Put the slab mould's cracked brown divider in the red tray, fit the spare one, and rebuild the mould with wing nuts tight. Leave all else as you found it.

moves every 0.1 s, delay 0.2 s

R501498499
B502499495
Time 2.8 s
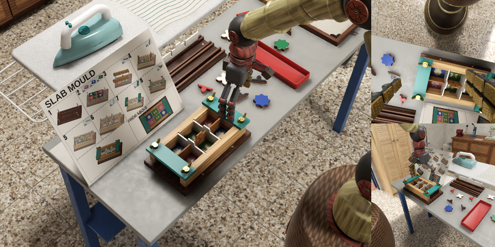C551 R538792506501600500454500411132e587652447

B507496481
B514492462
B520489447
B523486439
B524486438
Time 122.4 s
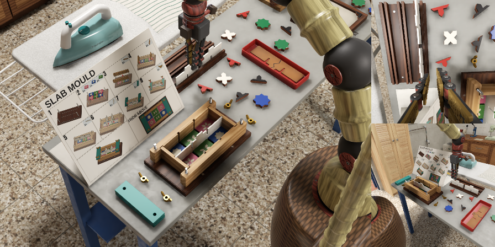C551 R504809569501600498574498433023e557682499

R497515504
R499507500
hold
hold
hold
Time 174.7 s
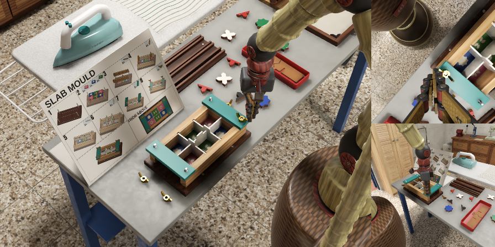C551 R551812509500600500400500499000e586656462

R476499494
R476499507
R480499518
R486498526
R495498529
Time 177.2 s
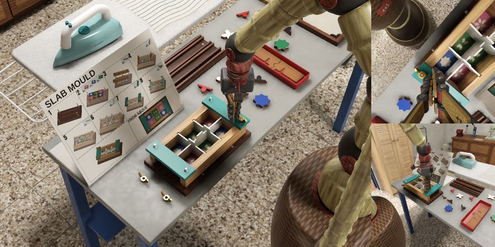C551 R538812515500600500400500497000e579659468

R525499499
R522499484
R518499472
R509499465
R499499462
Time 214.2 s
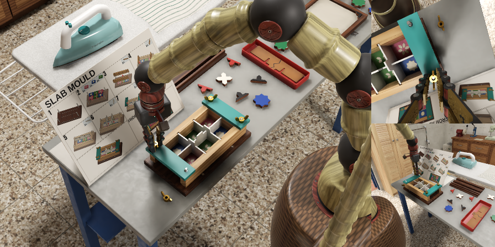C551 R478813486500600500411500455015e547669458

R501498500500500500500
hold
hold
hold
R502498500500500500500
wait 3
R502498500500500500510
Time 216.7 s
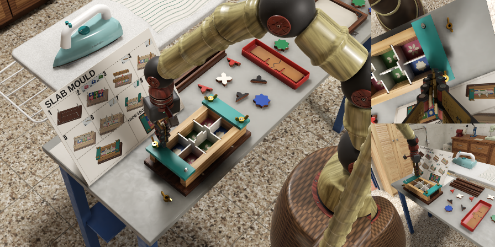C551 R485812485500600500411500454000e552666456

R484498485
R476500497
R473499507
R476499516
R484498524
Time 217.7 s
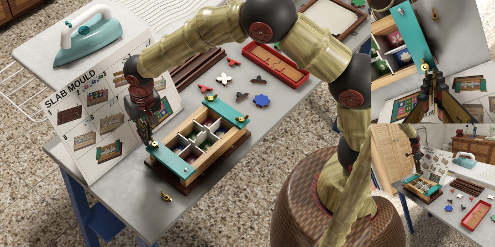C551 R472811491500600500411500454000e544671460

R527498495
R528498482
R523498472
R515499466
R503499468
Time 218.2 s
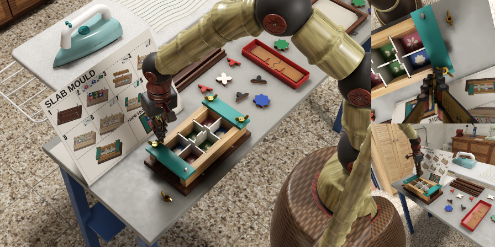C551 R484811490499600500411499454000e551668460

R492499475
R483499485
R476499495
R474498506
R476498516
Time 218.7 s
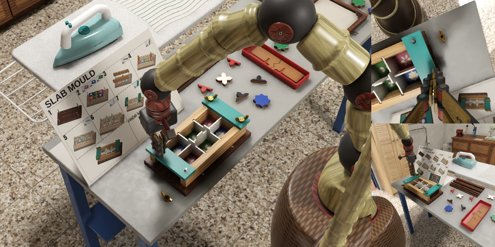C551 R481812478500600500411500453000e551666453

R483498524
R491498528500499500500
R501498529
R510498528
R518499520
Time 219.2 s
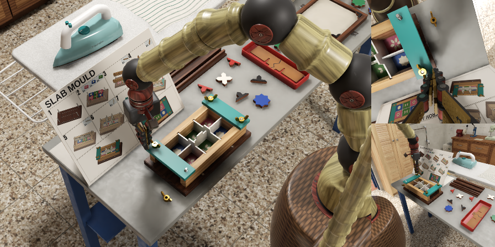C551 R471812488501600500412500453000e543671458

R523498510
R527499495
R528498482
R523498472
R516499466
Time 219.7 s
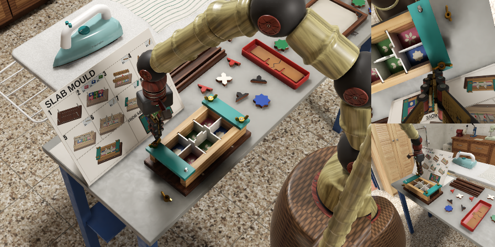C551 R481812493500600500412500453000e548669461

R504499468
R492499475
R482499485
R476499495
R474498506499499501500
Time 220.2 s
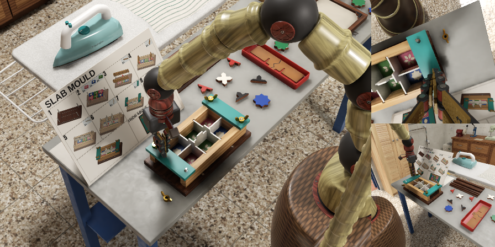C551 R484812478500600501412501453000e552666454

R476498515
R483498524
R491498528
R500498530
R509498528
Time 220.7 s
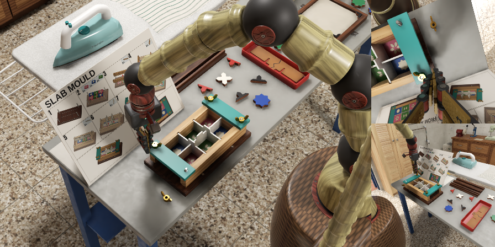C551 R472812484500600500412500452000e544671457

R518499520
R524498509
R528499496
R528498483501499500500
R523498472
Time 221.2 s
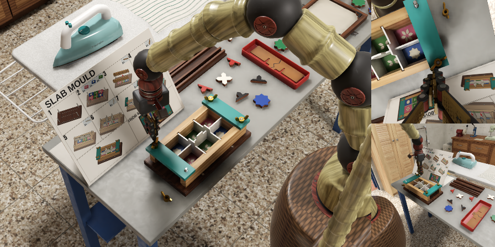C551 R480812494499600499412499452000e548669461

R516499466
R504499468
R492499474
R483499484
R476499495
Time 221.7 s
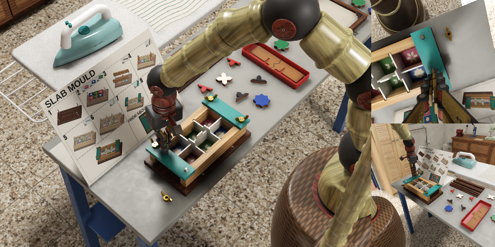C551 R485812480499600501413500451000e553666455

R473498506
R476498515
R483498524
R491498528
R500497529500499501500
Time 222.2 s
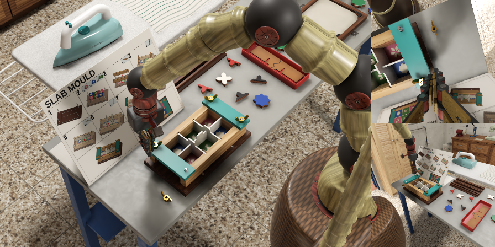C551 R472813483500600500413500451000e544671457

R510498527
R512493518
R507483508501500500532
R505481495501506500500
R509488484500516500500
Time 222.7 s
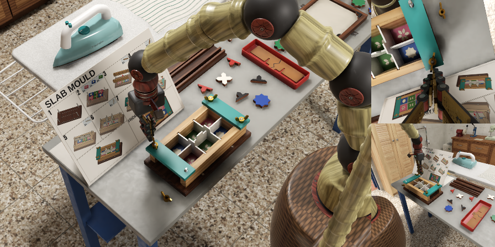C551 R474809494500600500413500451000e546670461

R512495479500520500500
R511496482500519500500
R507497488500513500500
hold
hold
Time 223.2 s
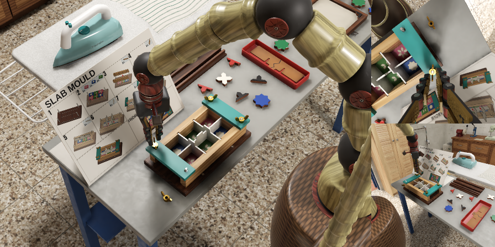C551 R478806486499600500403500476017e550666457

hold
R502498500
hold
hold
R503498499
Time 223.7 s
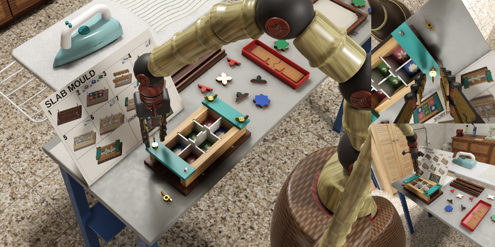C551 R478806486500600500402500478032e551666456

hold
hold
hold
R501505500500502500500
R501513500500503500500
R502517500
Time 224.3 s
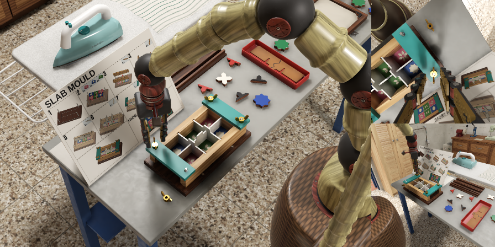C551 R478806485499600500402500478032e550666456

R501514500
R502508500500500500500
hold
hold
R501498500500500500468
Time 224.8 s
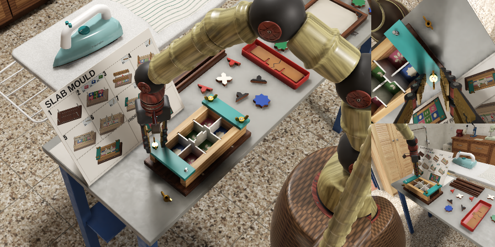C551 R479814485500600500402500481032e547669458

hold
hold
hold
hold
hold
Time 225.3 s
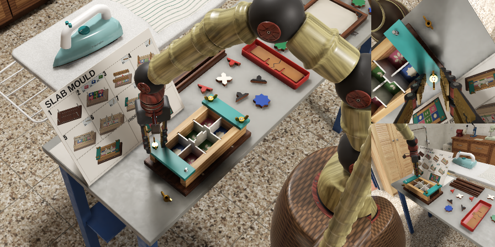C551 R478814486500600500402500481031e547669458

hold
hold
hold
hold
R502498500500503500500
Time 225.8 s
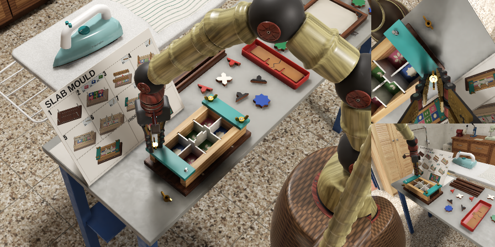C551 R478814485500600500402500481015e547669458

R502498500500517500500
R502498500500533500500
R502498500500541500500
R502498500500542500500
R502498500500542500500
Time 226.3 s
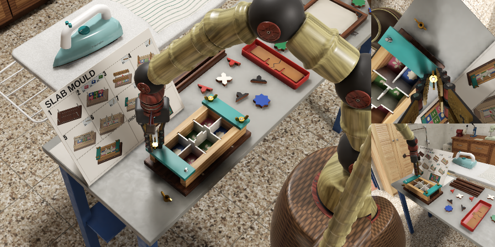C551 R478814485500600500400500505015e547669458

R502498500500542500500
R502498500500543500500
R502498500500541500500
R502498500500534500500
R503498500500525500500
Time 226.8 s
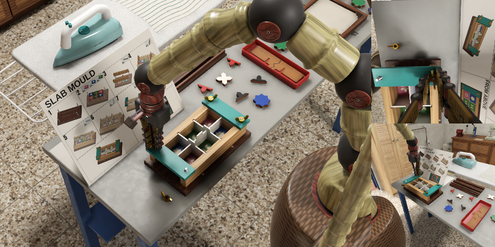C551 R478814485500600500431500572015e547669458

R503498500500514500500
R503498500500506500500
hold
hold
R502498500500500500500
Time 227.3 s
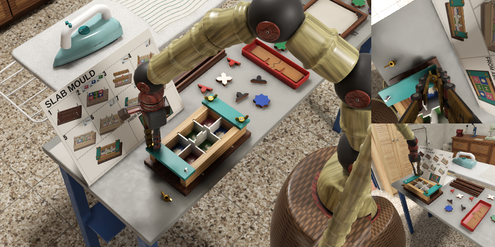C551 R478814486501600500461500592015e547669458

hold
hold
hold
R501498500
hold
hold
hold
R501498500500500500515
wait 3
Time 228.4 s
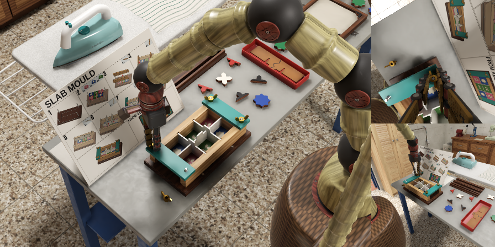C551 R478814486501600499461501592015e546670458

hold
hold
hold
hold
R502496500
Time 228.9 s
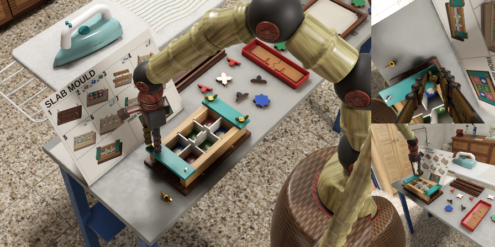C551 R478814485501600499461501592030e546670458

R503486500501499501500
R503476498501493501504
R504476493500476501500
R505482487500461500500
R507491478500453500500
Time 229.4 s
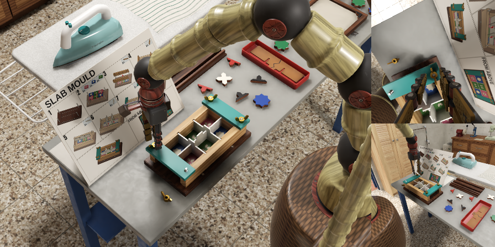C551 R479808485500600500454500589030e549667457

R508496471500451500500
R510499468500450500500
R510498468500450500500
R510498468500450500500
R509499469499450500500
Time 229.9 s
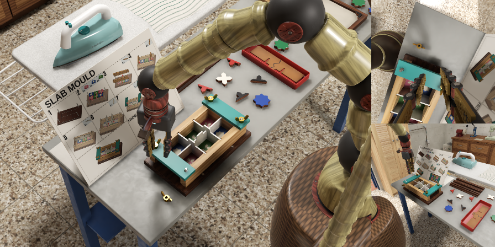C551 R483805470500600501401500513034e555662449

R509500470499449500500
R508503473500452500500
R507511478500463500500
R506521483499475500500
R504532491499487500500
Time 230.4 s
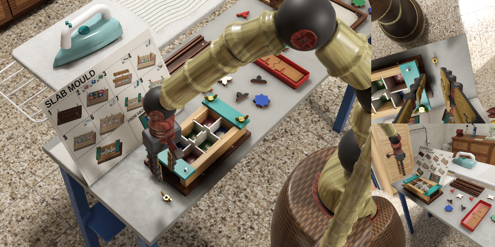C551 R486806456500600501421500438034e557660443

R502539497
R501537500
R502528500
R502514500
hold
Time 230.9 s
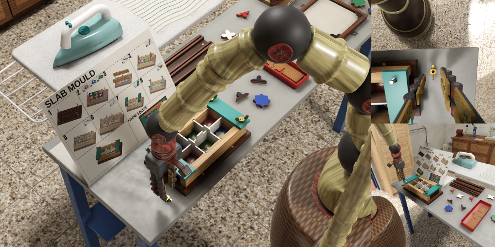C551 R487824453501600500433500426034e548668443

hold
hold
hold
hold
R500499500
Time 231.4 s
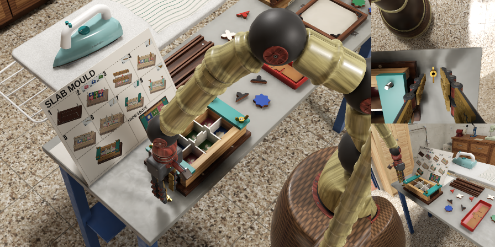C551 R487826453500600500432500426034e546670443

R500499501
hold
hold
R501499500500500500497
R502506500
R502514500500501500500
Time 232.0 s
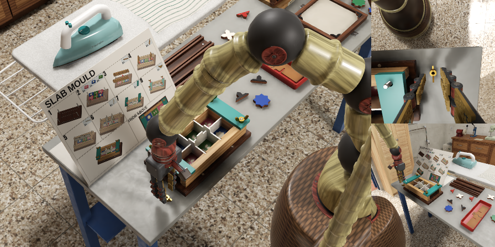C551 R487827453500600500432500426034e545671444

R502518500
R501516500500500501469
R502509500
R502501500
hold
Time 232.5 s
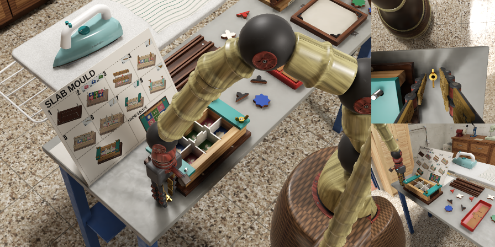C551 R487834453500600500432500427028e541675444

hold
hold
hold
hold
R501497500
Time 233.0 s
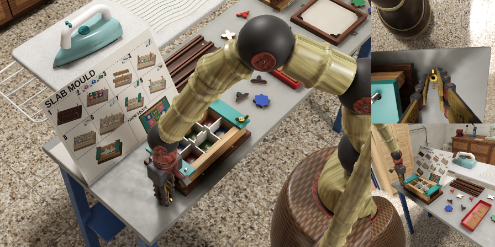C551 R487834453500600500432500427016e541675444

R501486500
R501473500500499500500
R502465500500491500500
R502464499500481500500
R501466500500467500500
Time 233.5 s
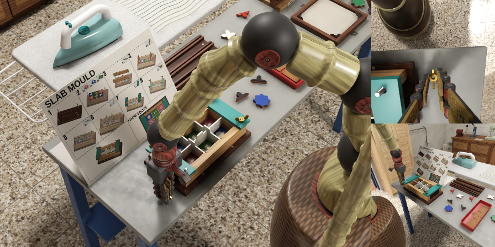C551 R487830453500600500432500426015e544672444

R501469500500456500500
R501472501501451500500
R503472501501451500500
R507476503500451500500
R511481505500450500500
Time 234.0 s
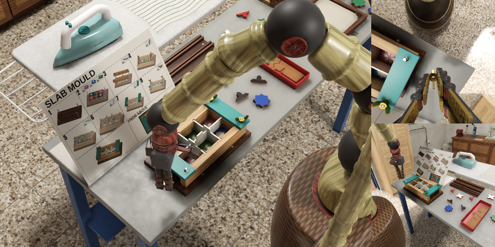C551 R487813453499600500488500401015e554663442

R517488509500450500500
R521493512501450500500
R523497512501450500500
R522499512501453500500
R517506509500467500500
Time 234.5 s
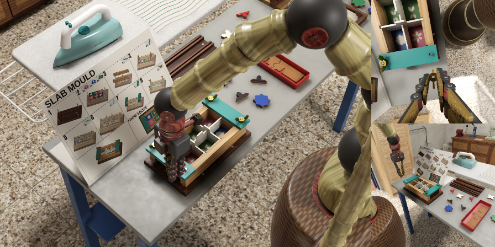C551 R494805457499600500577500436015e564658443

R510511505500483500500
R504509502
R502502500
hold
hold
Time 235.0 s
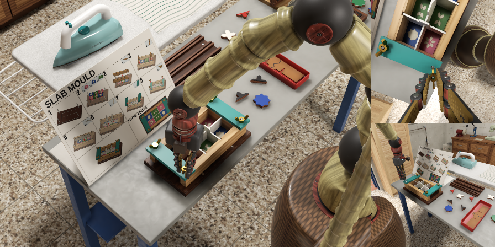C551 R500809461500600500596500472015e564658444

hold
hold
R502499506
R504499510500499500500
R504500510
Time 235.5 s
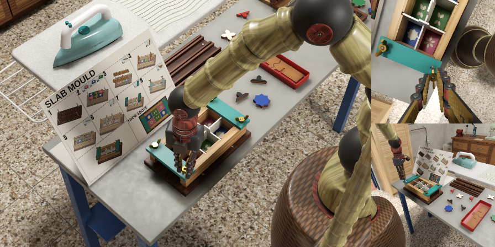C551 R500809460500600500596500471015e565658444

R504502506501500500500
R502503502
R501504500
R501505500
R502505500500503500500
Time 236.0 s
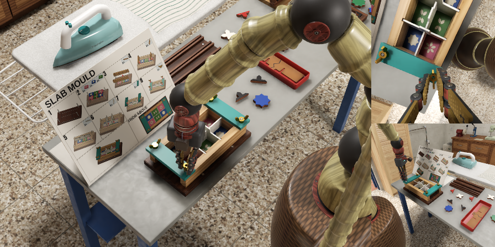C551 R501810464500600500596500472015e564659446

R502503500500521500500
R501500500500541500500
R501499500500551501500
R501499500499553501500
R501499500499553500500
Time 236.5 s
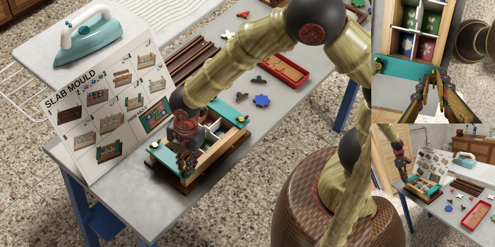C551 R501813464500600501578500438015e562660446

R501499500500553500500
R500499500500552500500
R500499500499553500500
R500499501499553501500
R500499501500553501500
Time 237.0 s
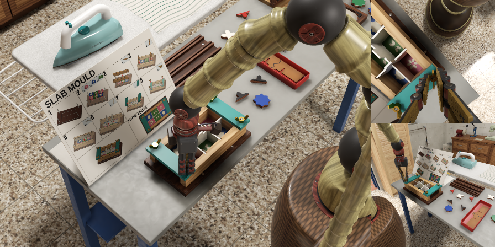C551 R501813464500600500504500400015e562660446

R500499501500553500500
R500499500500549500500
R500499500500531501500
R500499500500512501500
hold
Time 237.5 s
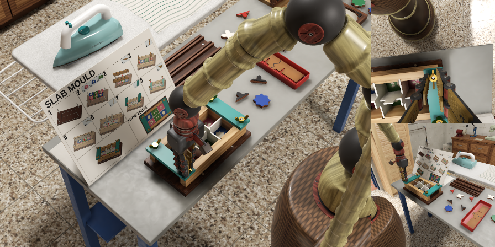C551 R501813465501600500421501438015e562660447

hold
R501498500500500500500
hold
hold
hold
R502498500
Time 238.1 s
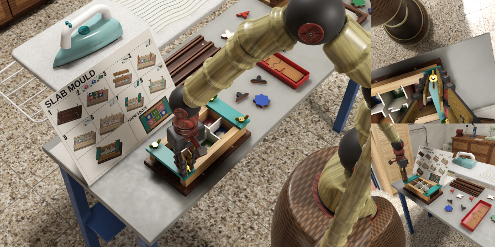C551 R501813465501600500415501448015e562660447

hold
hold
hold
R502498500500500500510
R502498500500500500509
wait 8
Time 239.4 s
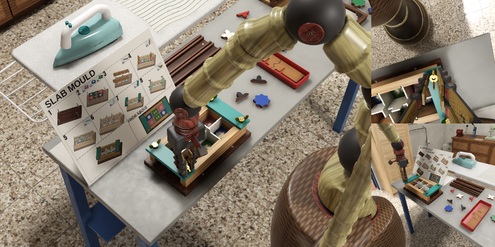C551 R502813465501600500415501447021e562660447

R500499500500500500476
R500492500500500501500
R500482500
R503477502
R507478505
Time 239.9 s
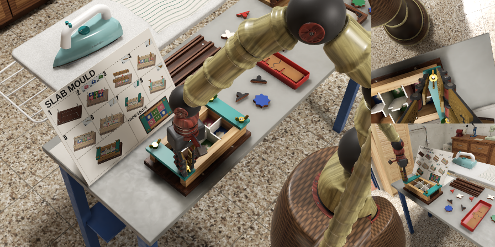C551 R501812464501600500415501447016e563660446

R515490507
R517499509
R514508507
R507515504
R506515492
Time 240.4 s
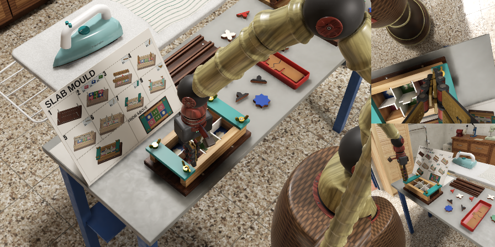C551 R507807468500600500415500447000e569656446

R509506478
R506499471
R497497473
R485499483
R476500494499499500500
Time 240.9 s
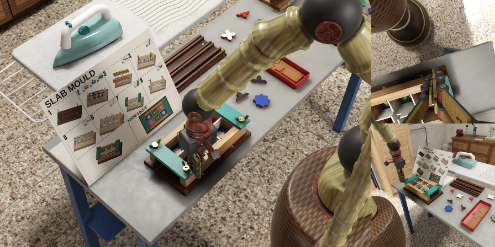C551 R509811459500600501415500447000e569657444

R472499505
R474499514
R481498522
R490498527
R499497530
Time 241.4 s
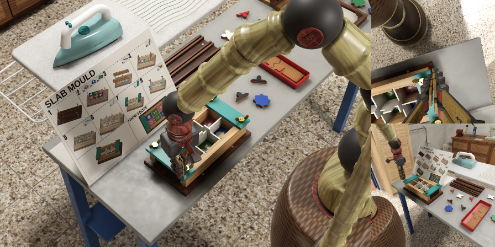C551 R495812461501600500415500447000e559661445

R508498528
R517499521
R523499511
R527499497
R529499485
